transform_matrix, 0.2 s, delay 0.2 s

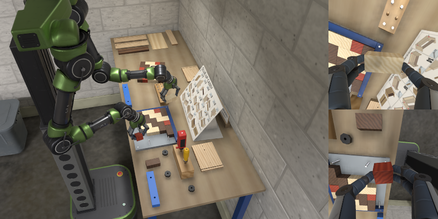R 309 -125 134, -1 0 -100, -98 -18 1, 35, tips 0 -26 145, 12 26 146, -12 26 146. L 561 151 136, 0 1 -100, 95 30 0, 75, tips 0 47 145, 12 -46 147, -12 -46 147. Base. Camera 214 -1176 1345, 16 70 -69, 97 -22 0
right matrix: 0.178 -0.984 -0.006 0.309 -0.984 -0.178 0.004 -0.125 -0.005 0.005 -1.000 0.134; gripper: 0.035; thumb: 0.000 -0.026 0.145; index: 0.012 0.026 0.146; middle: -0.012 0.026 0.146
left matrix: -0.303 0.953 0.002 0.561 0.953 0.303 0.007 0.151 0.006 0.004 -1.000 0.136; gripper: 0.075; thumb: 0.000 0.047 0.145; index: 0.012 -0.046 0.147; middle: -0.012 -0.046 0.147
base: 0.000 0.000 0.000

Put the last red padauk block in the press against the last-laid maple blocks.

right matrix: 0.178 -0.984 -0.006 0.309 -0.984 -0.178 0.003 -0.125 -0.004 0.005 -1.000 0.134; gripper: 0.020; thumb: 0.000 -0.017 0.143; index: 0.012 0.017 0.144; middle: -0.012 0.018 0.144
left matrix: -0.303 0.953 0.006 0.561 0.953 0.303 0.001 0.151 0.000 0.006 -1.000 0.136; gripper: 0.060; thumb: 0.000 0.039 0.145; index: 0.012 -0.039 0.147; middle: -0.012 -0.039 0.147
base: -0.028 -0.084 0.000
